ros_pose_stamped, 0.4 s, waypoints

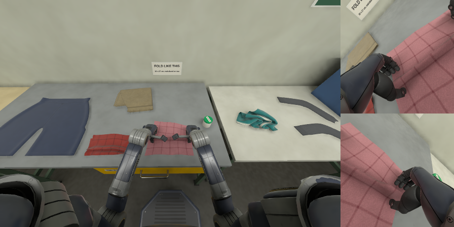R 450 -112 855, 3 0 -100, 100 -4 3, 39, tips 14 21 124, 21 76 125, 4 75 125, -13 76 122, -28 78 110. L 454 103 856, 3 0 -100, -99 11 -3, 47, tips 15 -16 124, 21 -78 125, 4 -79 125, -13 -79 122, -28 -81 109. Base. Head 0 50. Camera 107 0 1492, 64 0 -76, 0 -100 0
right_pose: {position: {x: 0.4503, y: -0.1121, z: 0.8552}, orientation: {x: 0.721, y: 0.693, z: 0.010, w: 0.008}}
right_gripper: {position: 0.0394}
right_thumb: {thumb_x: 0.0143, thumb_y: 0.0211, thumb_z: 0.1240}
right_index: {index_x: 0.0209, index_y: 0.0756, index_z: 0.1252}
right_middle: {middle_x: 0.0040, middle_y: 0.0755, middle_z: 0.1250}
right_ring: {ring_x: -0.0126, ring_y: 0.0761, ring_z: 0.1217}
right_little: {little_x: -0.0279, little_y: 0.0783, little_z: 0.1096}
left_pose: {position: {x: 0.4539, y: 0.1035, z: 0.8555}, orientation: {x: -0.666, y: 0.746, z: -0.010, w: 0.008}}
left_gripper: {position: 0.0475}
left_thumb: {thumb_x: 0.0146, thumb_y: -0.0160, thumb_z: 0.1244}
left_index: {index_x: 0.0211, index_y: -0.0782, index_z: 0.1250}
left_middle: {middle_x: 0.0038, middle_y: -0.0787, middle_z: 0.1250}
left_ring: {ring_x: -0.0127, ring_y: -0.0793, ring_z: 0.1219}
left_little: {little_x: -0.0275, little_y: -0.0811, little_z: 0.1093}
base: {forward: 0.0000, left: 0.0000, turn_left: 0.000}
head: {pan: 0.003, tilt: 0.870}

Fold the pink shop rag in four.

right_pose: {position: {x: 0.4519, y: -0.1122, z: 0.8517}, orientation: {x: 0.721, y: 0.693, z: 0.009, w: 0.010}}
right_gripper: {position: 0.0558}
right_thumb: {thumb_x: 0.0165, thumb_y: 0.0076, thumb_z: 0.1246}
right_index: {index_x: 0.0209, index_y: 0.0791, index_z: 0.1252}
right_middle: {middle_x: 0.0040, middle_y: 0.0791, middle_z: 0.1250}
right_ring: {ring_x: -0.0126, ring_y: 0.0795, ring_z: 0.1217}
right_little: {little_x: -0.0279, little_y: 0.0817, little_z: 0.1096}
left_pose: {position: {x: 0.4539, y: 0.1035, z: 0.8520}, orientation: {x: -0.665, y: 0.746, z: -0.010, w: 0.010}}
left_gripper: {position: 0.0545}
left_thumb: {thumb_x: 0.0167, thumb_y: -0.0109, thumb_z: 0.1244}
left_index: {index_x: 0.0211, index_y: -0.0803, index_z: 0.1250}
left_middle: {middle_x: 0.0038, middle_y: -0.0811, middle_z: 0.1250}
left_ring: {ring_x: -0.0127, ring_y: -0.0817, ring_z: 0.1219}
left_little: {little_x: -0.0275, little_y: -0.0834, little_z: 0.1093}
base: {forward: 0.0000, left: 0.0003, turn_left: 0.000}
